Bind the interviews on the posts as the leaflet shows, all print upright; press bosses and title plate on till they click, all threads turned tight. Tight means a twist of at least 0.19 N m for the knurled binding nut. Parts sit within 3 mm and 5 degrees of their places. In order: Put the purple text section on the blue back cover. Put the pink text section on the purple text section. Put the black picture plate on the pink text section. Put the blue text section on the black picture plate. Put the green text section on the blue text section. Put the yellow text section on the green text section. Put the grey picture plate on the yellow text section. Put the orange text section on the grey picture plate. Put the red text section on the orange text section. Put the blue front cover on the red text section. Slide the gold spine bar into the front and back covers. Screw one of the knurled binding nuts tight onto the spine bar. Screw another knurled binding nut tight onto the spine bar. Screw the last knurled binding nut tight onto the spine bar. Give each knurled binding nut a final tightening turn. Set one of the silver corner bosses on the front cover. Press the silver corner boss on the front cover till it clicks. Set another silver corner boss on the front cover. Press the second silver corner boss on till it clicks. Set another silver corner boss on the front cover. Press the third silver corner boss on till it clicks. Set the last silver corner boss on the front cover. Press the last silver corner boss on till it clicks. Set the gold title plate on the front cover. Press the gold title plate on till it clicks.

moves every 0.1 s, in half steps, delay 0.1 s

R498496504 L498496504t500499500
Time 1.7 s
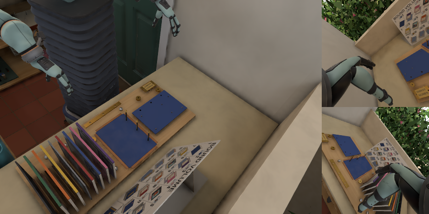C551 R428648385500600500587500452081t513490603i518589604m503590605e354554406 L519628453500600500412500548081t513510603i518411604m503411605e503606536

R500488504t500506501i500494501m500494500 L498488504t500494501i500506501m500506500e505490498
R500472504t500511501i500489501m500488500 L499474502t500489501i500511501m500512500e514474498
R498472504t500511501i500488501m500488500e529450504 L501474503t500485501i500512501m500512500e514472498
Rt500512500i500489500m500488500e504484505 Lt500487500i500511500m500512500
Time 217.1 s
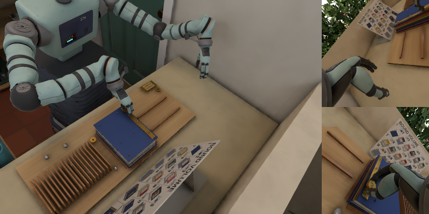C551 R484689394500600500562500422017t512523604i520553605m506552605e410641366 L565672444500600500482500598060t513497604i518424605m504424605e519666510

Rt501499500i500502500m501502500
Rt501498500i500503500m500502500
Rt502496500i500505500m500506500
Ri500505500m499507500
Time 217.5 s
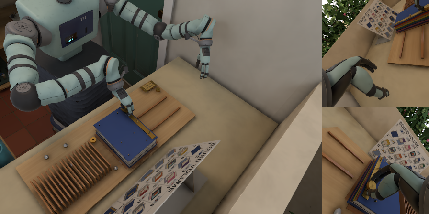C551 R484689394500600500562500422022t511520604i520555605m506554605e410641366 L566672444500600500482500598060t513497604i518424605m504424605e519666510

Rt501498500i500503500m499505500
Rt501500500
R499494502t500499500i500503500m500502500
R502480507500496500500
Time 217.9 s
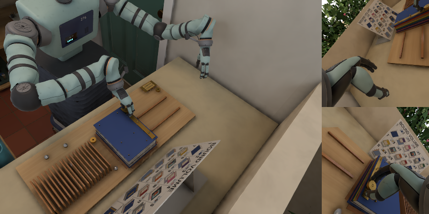C551 R484689394500600500562500422030t512517604i520559605m505560605e410641366 L566672444500600500482500598060t513497604i518424605m504424605e519666510

R509468515500488500500t500499500
R528480541500468500500
R546502566500448500500
R555516578500438500500
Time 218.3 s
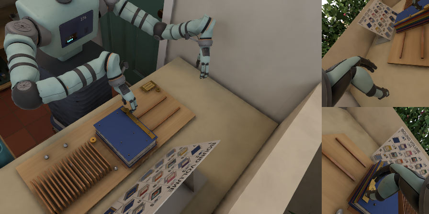C551 R488685398500600500571500430033t512517604i520562605m506562605e413640367 L565672444500600500482500598060t513497604i518424605m504424605e519666510

R558522581500436500500
R556524583500436497500
R556524583500434497500
R556524583501434498500
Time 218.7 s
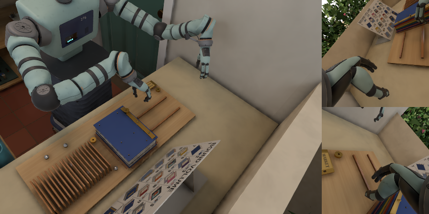C551 R500690416499600499596501470033t512516604i520562605m506562605e422649373 L566672444500600500482500598060t513497604i518424605m504424605e519666510

R558524581501436498500
R556524580503436497500
R553522574503438497500
R538524557501454498500
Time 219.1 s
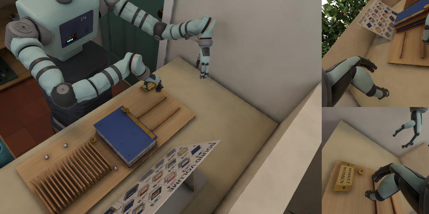C551 R513696434499600499598501520033t512516604i520562605m506562605e433656383 L566672444500600500482500598060t513497604i518424605m504424605e519666510

R522522536500472497500
R507512516
R499502504501496498500
hold
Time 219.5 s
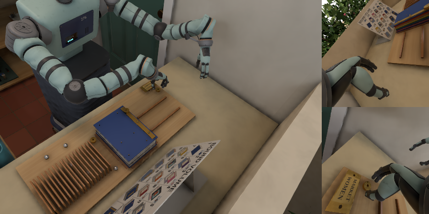C551 R520701442500600499591501542033t512516604i520562605m506562605e438659390 L566672444500600500482500598060t513497604i518424605m504424605e519666510

hold
hold
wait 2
R497496497
hold
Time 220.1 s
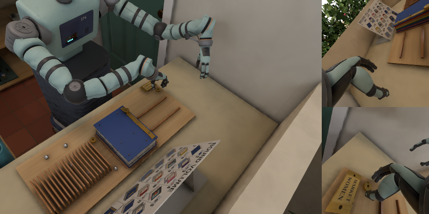C551 R520701442500600500590500543033t512516604i520562605m506562605e438659390 L566672444500600500482500598060t513497604i518424605m504424605e519666510

hold
hold
R494508501
R494518501
R494522501
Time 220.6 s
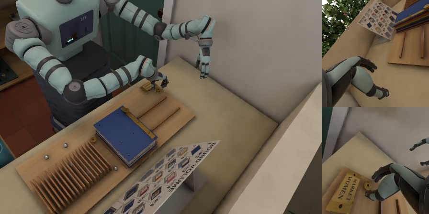C551 R519702442500600500590500543033t512516604i520562605m506562605e438660390 L566672444500600500482500598060t513497604i518424605m504424605e519666510

R497518500
R497510500
hold
hold
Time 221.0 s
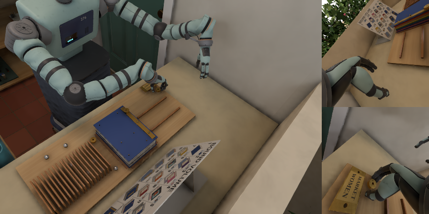C551 R519706442500600500590500543033t512516604i520562605m506562605e437662391 L566672444500600500482500598060t513497604i518424605m504424605e519666510

hold
Rt500505500i500497500m500495500
hold
Rt500505500i500497501m500495500
Rt500504500i500496501m500495500
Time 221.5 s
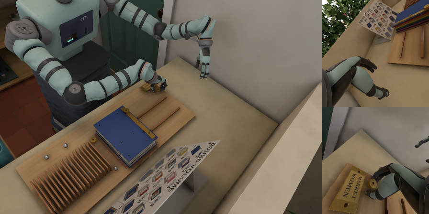C551 R519707442500600500590500543026t513520604i520560605m506558605e437662391 L566672444500600500482500598060t513497604i518424605m504424605e519666510

Rt500504500i500496500m500495500
Rt500504500i500494500m500495500
Rt500504500i500494500
Rt500501500i500499500m500499500
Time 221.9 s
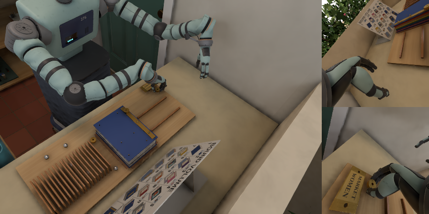C551 R519707442500600500590500543019t513523605i520556606m506554606e437662391 L566672444500600500482500598060t513497604i518424605m504424605e519666510

Rt500505499i500498499m500497499
Rt501509497i499496498m499495498
Rt501511496i499495498m499494497
Rt501510497
R498488496t501511497i500493498m500494498
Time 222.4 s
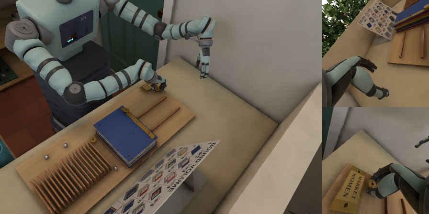C551 R519707442500600500590500543017t513524604i520555605m505553605e437662391 L566672444500600500482500598060t513497604i518424605m504424605e519666510

R498472490
R493464468500494500500
R487464437500486500500
R483466411500480500500
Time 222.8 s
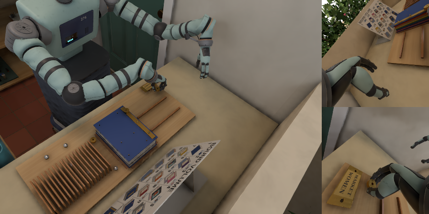C551 R519702439500600500590500545016t513524604i521555605m505552605e436660388 L566672444500600500482500598060t513497604i518424605m504424605e519666510

R481468397500478500500
R481468394500478500500
R483466395500478500500
R483466395500478500500
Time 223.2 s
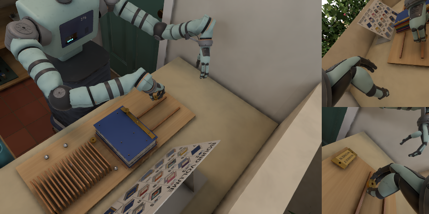C551 R516696417500600500581500558016t513524604i521555605m505552605e428657380 L566672444500600500482500598060t513497604i518424605m504424605e519666510

R483468395500478500500
R483468395499478502500
R483468395499480502500
R483468398499480502500
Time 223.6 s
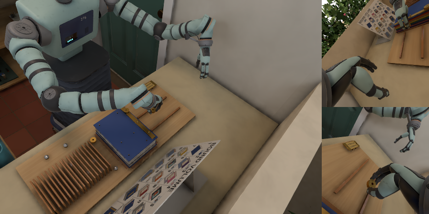C551 R512689393500600500570500571016t513524604i521555605m505552605e425653376 L566672444500600500482500598060t513497604i518424605m504424605e519666510

R483468404499480502500
R485480423497484500500
R490500453497490500500
R494508479497494500500
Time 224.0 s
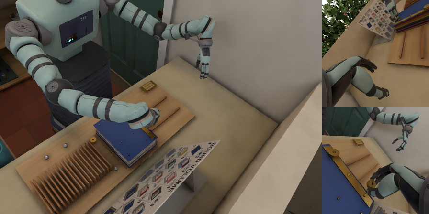C551 R509684372500600501559499581016t513524604i521555605m505552605e431646379 L566672444500600500482500598060t513497604i518424605m504424605e519666510

R495504496
hold
hold
hold
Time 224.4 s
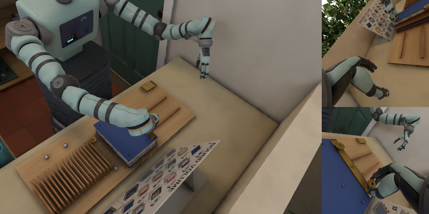C551 R509685369500600500556500583016t513524604i521555605m505552605e434645382 L566672444500600500482500598060t513497604i518424605m504424605e519666510

hold
R495498506
R492498509
R492496506
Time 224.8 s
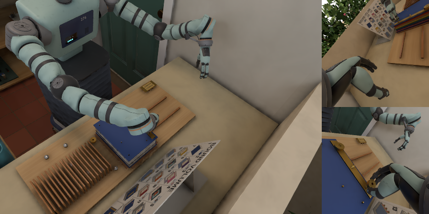C551 R509685369500600500557500582016t513524604i521555605m505552605e434645382 L566672444500600500482500598060t513497604i518424605m504424605e519666510

hold
hold
R497500500
R498502499
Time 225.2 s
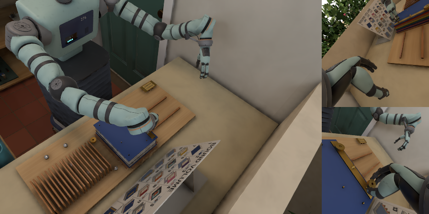C551 R509685369500600500557500582016t513524604i521555605m505552605e433646381 L566672444500600500482500598060t513497604i518424605m504424605e519666510

R497502500
R495502503
R495502503
R495502503
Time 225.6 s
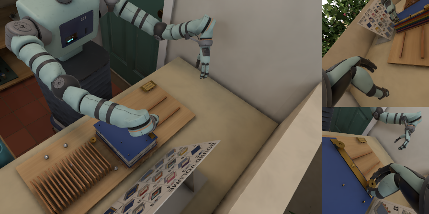C551 R509687369500600500557500582016t513524604i521555605m505552605e434645382 L566672444500600500482500598060t513497604i518424605m504424605e519666510

hold
hold
hold
R492500504498500499500t502515496i498491498m500493498
R493506505t503516495m500493497
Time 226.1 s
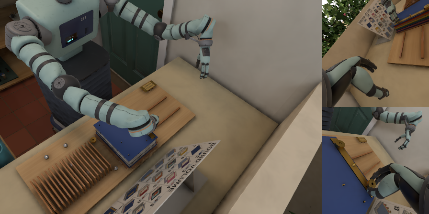C551 R510687369500600500557500582016t513524604i521555605m505552605e434646383 L566672444500600500482500598060t513497604i518424605m504424605e519666510

R493506505500500497500
R493502505500506497500t502516495i498490497
R495500503498528499500
R493500502498552499500
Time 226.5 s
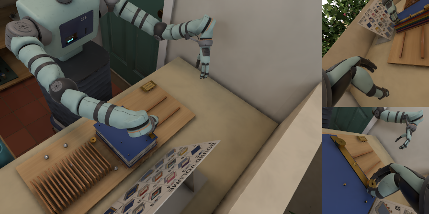C551 R509689369502600499558500581016t513525604i520554605m505552605e431648380 L566672444500600500482500598060t513497604i518424605m504424605e519666510

R493498502501564498500
R493498502501566498500
R495500503501566498500e456492474
R496500502501566498500
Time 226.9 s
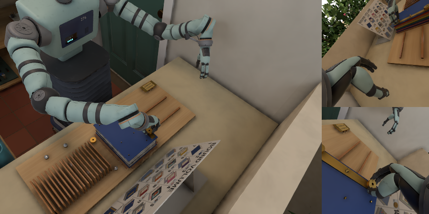C551 R509689369501600497587500549016t511525604i520554605m506552605e418651371 L566672444500600500482500598060t513497604i518424605m504424605e519666511

R495498503500566500500
R495498503500566500500
R496500502501566498500t505516495
R495498503500566500500
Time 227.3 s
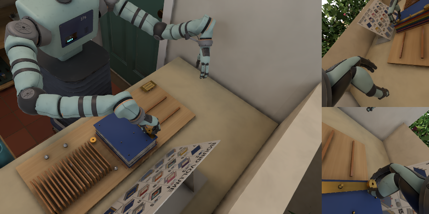C551 R509689369500600497600500500016t511525604i520554605m506552605e412647368 L566672444500600500482500598060t513497604i518424605m504424605e519666510

R495498503500566500500
R497500503500562500500
R497498503500540500500
hold
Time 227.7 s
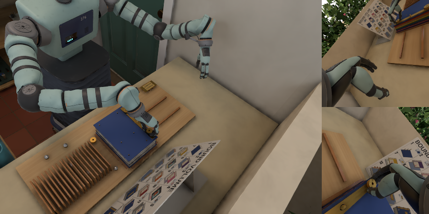C551 R508689369499600498588500453016t513525604i520555605m506552605e414643368 L565672444500600500482500598060t513497604i518424605m504424605e519666510

hold
hold
R499498504501496498500t502508498i499495499m500496499
R499496504504486498500t500499500i500499500m500499500
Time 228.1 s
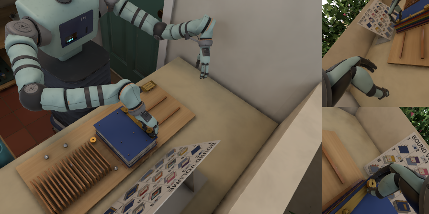C551 R508689369499600498585500448016t513525604i520555605m506552605e415643369 L565672444500600500482500598060t513497604i518424605m504424605e519666510

R499498504503452500500i500501500m500501500
R501498506503416500500t500498500i500501500m500502500
R499498504501400498500t500498500i500502500m500502500
R499496502501406498500t500497500i500503500m500502500
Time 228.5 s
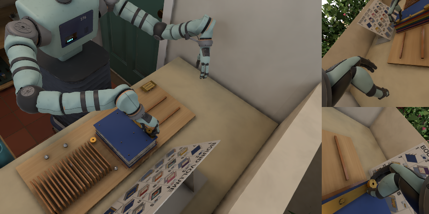C551 R509689369499600500598501481020t513523604i520557606m505555606e412645367 L565672444500600500482500598060t513497604i518424605m504424605e519666510

R502496488498442499500t500496500i500504500m500505499
R508498478498478499500i500502500
R517498486500496500500m500503499
R517498504
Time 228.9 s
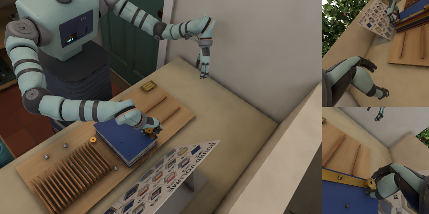C551 R510689367500600500596500527027t513520604i520560606m505559605e416649370 L566672444500600500482500598060t513497604i518424605m504424605e519666511

R502498535
R484496557
R460494542t504504500
R449496512t504507500
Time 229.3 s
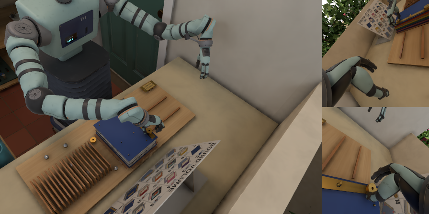C551 R511689372500600500596500526034t509513605i520560606m505560605e416649370 L565672444500600500482500598060t513497604i518424605m504424605e519666510

R468498482t501503500
R496498458t500501500
R509498445m499496500
R512500448m498491499
